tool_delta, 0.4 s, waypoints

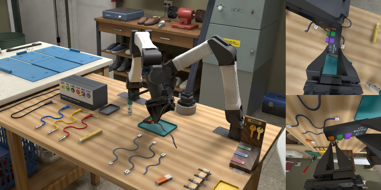R 64 611 1138, 31 90 -31, 47 14 87, 11. L 66 622 1215, -30 71 -63, -88 6 47, 33. Camera 727, 1 40 92, 100 -2 0

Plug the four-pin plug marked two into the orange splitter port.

R502500499500500500495 L500498500501500499495
